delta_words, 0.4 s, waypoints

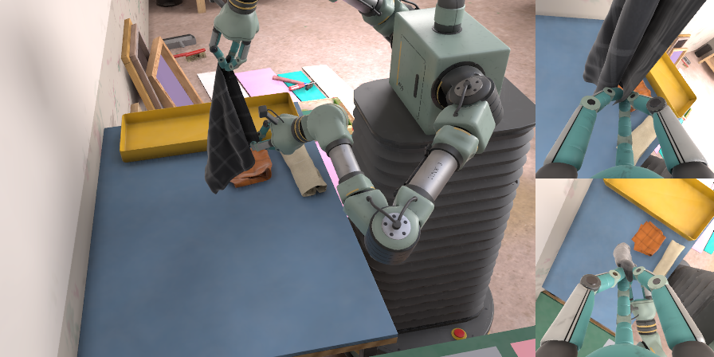R -119 546 1112, -29 93 22, 94 24 23, 0, tips 0 -7 148, 8 5 149, -7 1 148. L -62 757 1101, -66 53 52, -3 -72 69, 0, tips 0 5 148, 9 -6 149, -6 -3 149. Base. Camera 961, -3 62 78, 100 5 0

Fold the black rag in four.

R right 4 down 5 away 4 tipnear 7 cw 14 tipleft 3 open 17t500518489i475485483m523490484 L right 26 up 4 near 30 tipnear 1 tipright 1 open 19t500482489i476515484m524514483 B500500500
